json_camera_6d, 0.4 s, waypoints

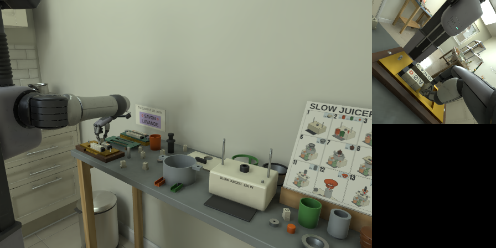R -410 72 1266, -12 98 13, -61 3 -79, 6, tips 13 26 104, 13 51 105, 6 38 52, -8 36 47. Base. Camera 1331, 2 -96 -28
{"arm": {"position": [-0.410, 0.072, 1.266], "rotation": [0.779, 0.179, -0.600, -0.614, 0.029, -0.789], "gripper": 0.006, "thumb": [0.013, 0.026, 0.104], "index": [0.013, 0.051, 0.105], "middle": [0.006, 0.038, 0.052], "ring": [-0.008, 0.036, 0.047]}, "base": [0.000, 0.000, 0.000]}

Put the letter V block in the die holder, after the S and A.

{"arm": {"position": [-0.407, 0.079, 1.264], "rotation": [0.768, 0.193, -0.610, -0.626, 0.030, -0.779], "gripper": 0.000, "thumb": [0.014, 0.040, 0.099], "index": [0.015, 0.038, 0.100], "middle": [0.006, 0.038, 0.053], "ring": [-0.008, 0.036, 0.048]}, "base": [0.000, 0.000, 0.000]}
